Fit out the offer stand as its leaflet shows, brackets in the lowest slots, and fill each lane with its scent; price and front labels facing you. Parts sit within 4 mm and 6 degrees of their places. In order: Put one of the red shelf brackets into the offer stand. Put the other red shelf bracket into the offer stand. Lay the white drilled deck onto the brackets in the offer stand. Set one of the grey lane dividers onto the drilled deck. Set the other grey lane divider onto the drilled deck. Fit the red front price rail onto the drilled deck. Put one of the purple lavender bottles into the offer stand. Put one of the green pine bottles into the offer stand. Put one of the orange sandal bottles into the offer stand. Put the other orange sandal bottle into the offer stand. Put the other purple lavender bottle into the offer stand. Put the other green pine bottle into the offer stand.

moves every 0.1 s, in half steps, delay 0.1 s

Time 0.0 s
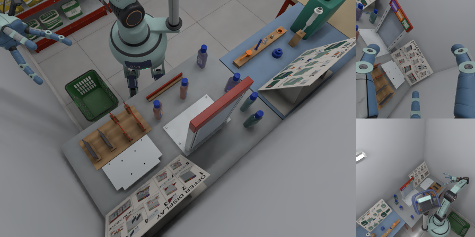C570 R409617334584532456464470411142t500418647i571541647m429541647e425579412

hold
B497501505
B491505518
B482509535
B474512550
B468514560
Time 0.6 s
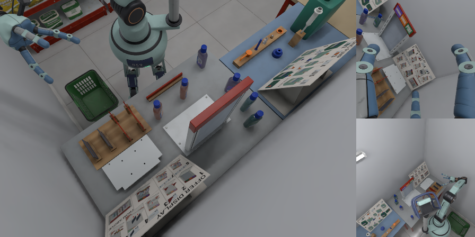C570 R421617338588532464473470408142t500418647i571541647m429541647e430579418

B466515566
B466515566
B468515561
B473513552
B480509539
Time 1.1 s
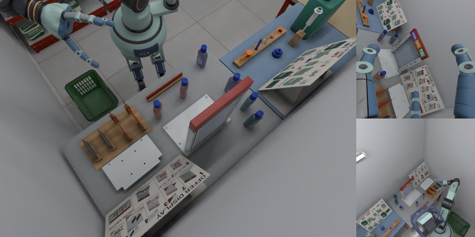C570 R448617355594532485495470405142t500418647i571541647m429541647e439579434

B490505521
hold
hold
hold
hold
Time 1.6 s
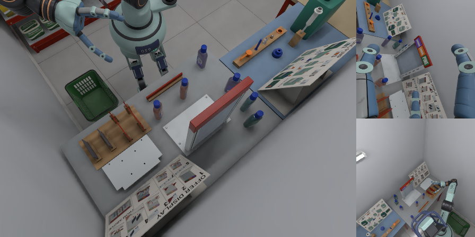C570 R452617357594532489498470405142t500418647i571541647m429541647e440579436

hold
hold
hold
R501508496505504503500t500511500i491495500m509495500
R499518490509508508500t500512500i490494500m510494500
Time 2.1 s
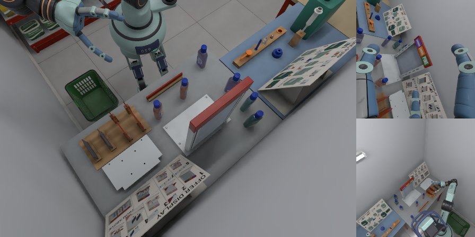C570 R452618357594533488498472404142t500420647i569540647m431540647e440579436

R499530483513512513500t500511500i490495500m510495500
R499542473519518518500t500507499i491495499m509495499
R499554466526526522500t500506500i491495500m509495500
R500564461528532526500t500505500i491494500m509494500
R501568460527536528500t500506500i490494500m510494500
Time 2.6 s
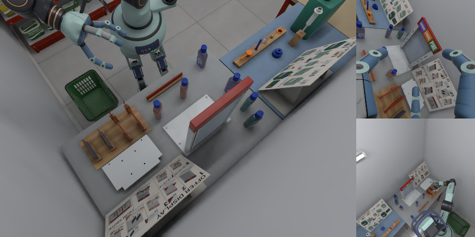C570 R452631349583552479482489402109t500435647i553531647m447531647e441579436

R502568458525538527500t500507500i490494500m510494500
R500570457524542526500t500508500i490495500m510494500
R499570458520544523500t500508500i490494500m510494500
R501572460519546522500t500508500i490494500m510494500
R501568460515546520500t500508500i490494500m510494500
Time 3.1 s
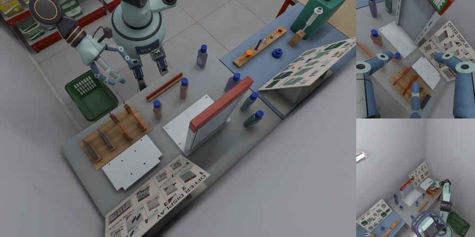C570 R451651338559573466448502415080t500446647i539522647m461522647e445579437

R500560464510542517500t500508500i489494500m511494500
R501550469507536514500t500511500i489494500m511494500
R500536478505528511500t500512500i489494500m511494500
R500524486503518507500t500512500i495497500m505497500
Rt500512500i495497500m505497500
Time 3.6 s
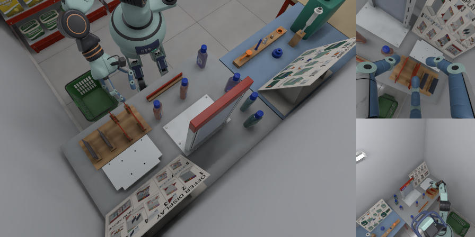C570 R451663330539582457425501434047t500462647i525514647m475514647e447579435

R500504500499502502500t500513500i497498500m503498500
R500500500t500504499i494496498m506496498
Rt500513495i481489491m519489491
Rt500505498i494496497m506496497 E498498
Rt500516495i484491492m516491492 E482481
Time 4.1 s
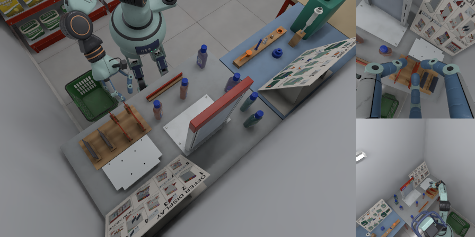C570 R451663330538582456424500435016t500478644i511506642m489506642e447579435

Rt500521490i480489486m520489486 E456453
Rt500524487i476486481m524487481 E428423
Rt500516491i482491486m518491486 E413406
Rt500512493i484492487m517493487 E416410
Rm516493487 E440436
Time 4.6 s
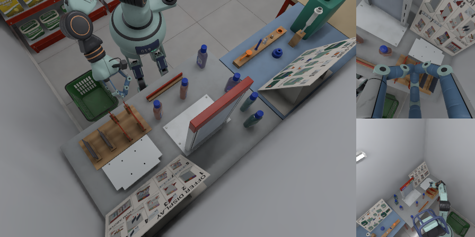C570 R451663330538582456424500435000t500491640i505501638m494501638e447579435

Rt500511493
Ri485492487
Rt500510493m515493488
Ri486493488
Rt500510493m514493488
hold
Rt500509493i487493488
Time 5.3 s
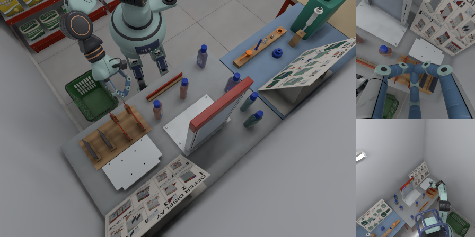C570 R451663330538582456424500434000t500491640i505501638m494500638e447579435

Rt500484506i520512509m481513509
Rt500483506
R500506502
R500518502502500500500t500494502i509506503m491506503e500516500
R500530500i502502501m498502501e502532500
R500538502t500501500i499500500e502544502
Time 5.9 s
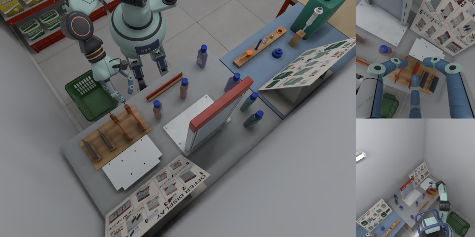C570 R451667330538582457424500435037t500475646i524512646m476512646e447583435

R500544502t500499500m501500500e502544502
R500552500t500500501e500544498
R500546498i499500500m501500500e500542498
R500538498i499500500m501500500e502540500
R500538500e502540500
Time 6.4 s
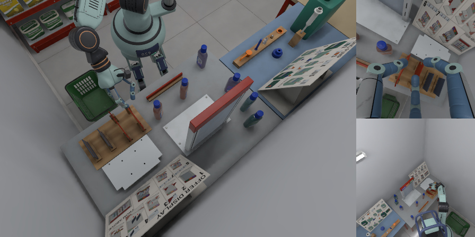C570 R451679330538582457424500435036t500475647i523512646m477513647e447595435

R500540500i499500500m501500500e502540500
R500544498t500501500i498500500e502540498
R500542498e502540498
R500542500m501499500e504540499
R500542500e504540501
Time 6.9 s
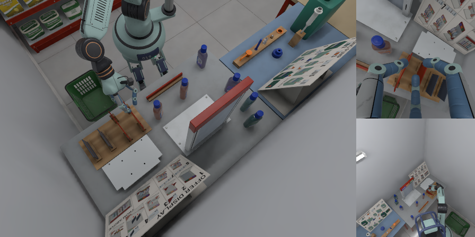C570 R451690330538582457424500434033t500476647i521512646m478513647e448606434

R500538498e504540501
R500540498e506542499
R500542500e506542501
R500542500e508542501
R500538500e508542501
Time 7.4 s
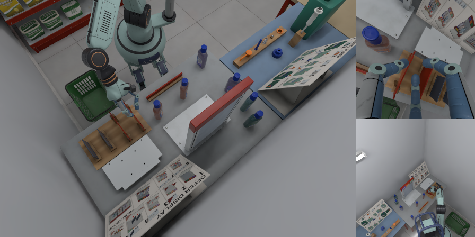C570 R451702330538582457424500435032t500476647i521512646m479512646e449617434

R500530500e510540503
R500518502e507532505
hold
hold
hold
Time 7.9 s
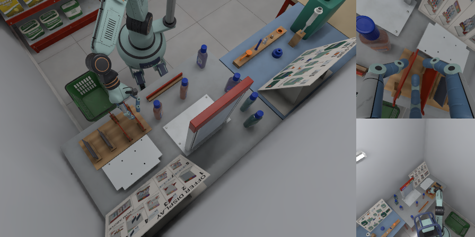C570 R451707330538582457424500434032t500476647i521512646m479512646e451624435

hold
hold
R500508502
R498516502498502500500
R494526503
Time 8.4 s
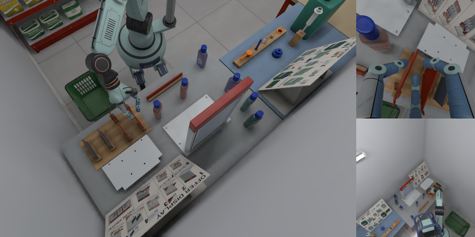C570 R451708330538582457424500435032t500476647i521512646m479512646e451624434

R491536505
R493544505
R495546505t500505500i496498500m504498500
R496542503
R498536502m504498500
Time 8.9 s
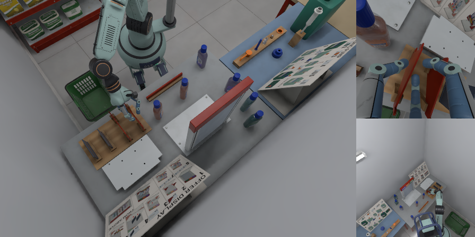C570 R449718331537582456424500435029t500478647i520511646m480511647e449625431

R500526500t500504498i496498498m504498498
R500516500t500510496i489494495m512493495
R500508500t500501500i499500500m501500500
R500504500t500497502i502501502
hold
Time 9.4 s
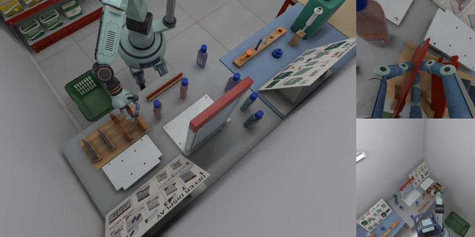C570 R449723331537582456424500435013t500485645i512508644m488507644e449626429

Rt500503501i499499502m502499502
Rm503498501
Rt500506499i496497500
Rt500506500i495497500m505497500
Rt500505500i495497500m505497500
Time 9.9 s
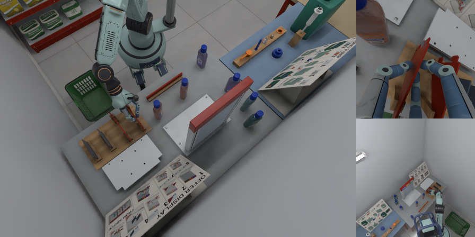C570 R449723331537582456424500435012t500487647i513507647m488507647e449626429

Rt500505500i495497500m505497500
Rt500500499i494496499m501499499
Rt500499499i494496499
Rt500507497i494495496m507495496
Rt500516493i485491489m517490490
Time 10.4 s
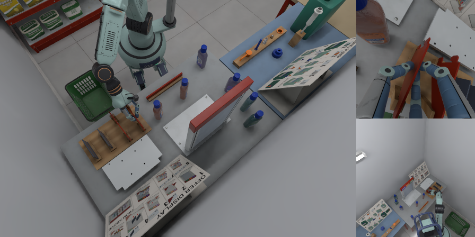C570 R449723331537582456424500435005t500487647i507505648m491506647e449626429

Rt500523487i478486481m525485482
Rt500524486i476484479m524484481
hold
Rt500522486
Ri477484480
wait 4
R498498500
